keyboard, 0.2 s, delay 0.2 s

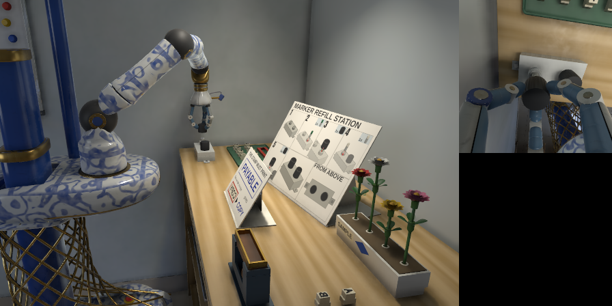R -119 361 1477, 1 100 -1, -19 -1 -98, 31, tips 0 -24 146, 22 12 146, -19 11 146. Base. Camera 488, 0 31 95, 100 0 0

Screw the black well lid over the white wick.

> x15
